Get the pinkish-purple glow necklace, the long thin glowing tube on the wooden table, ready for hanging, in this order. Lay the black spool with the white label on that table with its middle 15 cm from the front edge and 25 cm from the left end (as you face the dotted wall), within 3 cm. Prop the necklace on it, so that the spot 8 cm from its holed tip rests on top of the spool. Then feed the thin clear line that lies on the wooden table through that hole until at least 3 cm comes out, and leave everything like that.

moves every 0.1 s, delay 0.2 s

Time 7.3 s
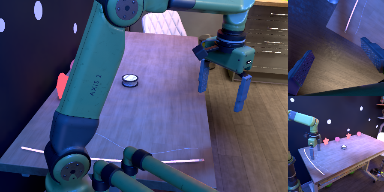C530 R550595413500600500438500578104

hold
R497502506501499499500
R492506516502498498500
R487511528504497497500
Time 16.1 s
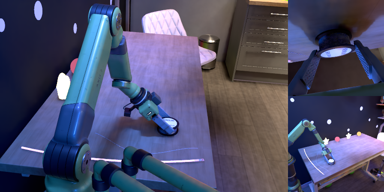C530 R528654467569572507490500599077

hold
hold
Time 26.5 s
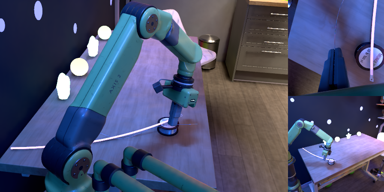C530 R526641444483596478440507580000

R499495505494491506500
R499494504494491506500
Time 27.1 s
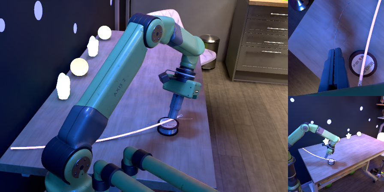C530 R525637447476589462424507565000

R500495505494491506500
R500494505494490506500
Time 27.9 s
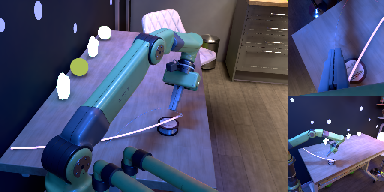C530 R526632451474577442410502543000

hold
hold
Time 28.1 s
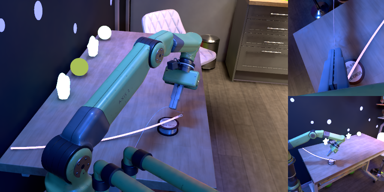C530 R525631451475576440408500539000

hold
hold
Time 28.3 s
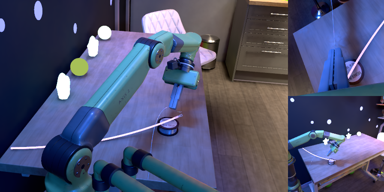C530 R525631451475576440408500539000

hold
hold
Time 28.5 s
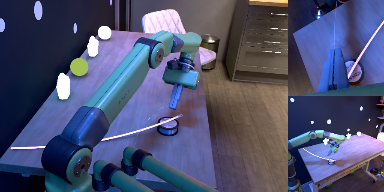C530 R525631451475576440408500539000

hold
hold
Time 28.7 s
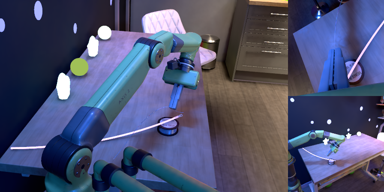C530 R525631451475576440408500539000

hold
hold
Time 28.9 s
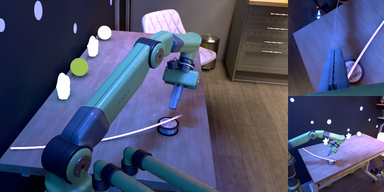C530 R525631451475576440408500539000

hold
hold
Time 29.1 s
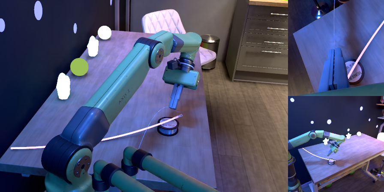C530 R525631451475576440408500539000

hold
hold
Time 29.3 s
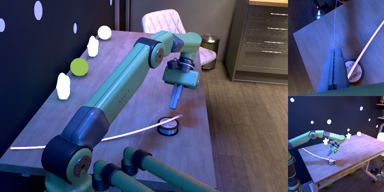C530 R525631451475576440408500539000

hold
hold
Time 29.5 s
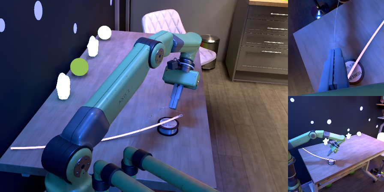C530 R525631451475576440408500539000

hold
hold
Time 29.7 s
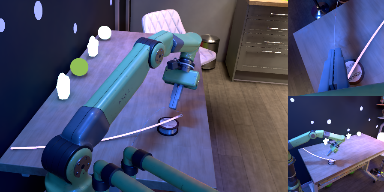C530 R525631451475576440408500539000

hold
hold
